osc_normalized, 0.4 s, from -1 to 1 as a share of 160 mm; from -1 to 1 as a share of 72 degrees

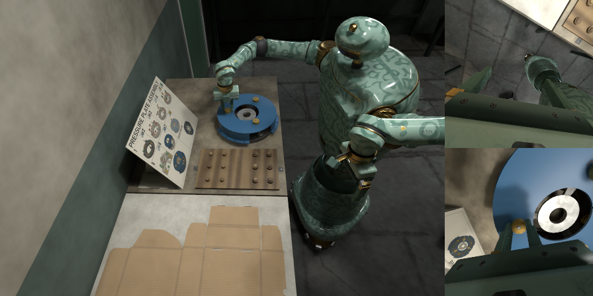R 568 -181 84, 0 0 -100, -99 12 0, 27. L 284 378 221, 0 0 -100, 0 -100 0, 110. Base. Camera 661 785 925, -3 -66 -75, -99 14 -8

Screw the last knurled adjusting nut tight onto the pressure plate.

[-0.002, -0.001, 0.002, 0.001, -0.007, -0.004, 0.23, 0.000, 0.000, 0.000, 0.000, 0.000, 0.000, -1.00, 0.000, 0.000, 0.000]
